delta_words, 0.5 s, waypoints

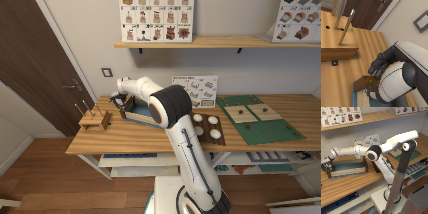R -311 600 612, 1 100 0, -72 1 69, 30, tips 21 41 176, 34 92 178, 9 92 178, -14 57 93, -30 56 84. Base. Head 0 44. Camera 1615, 0 70 72, 100 0 0

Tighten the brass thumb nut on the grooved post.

R away 2 tipnear 1 ccw 32 close 1t500500500i500500500m500500499r500500500l500500499 B500500500
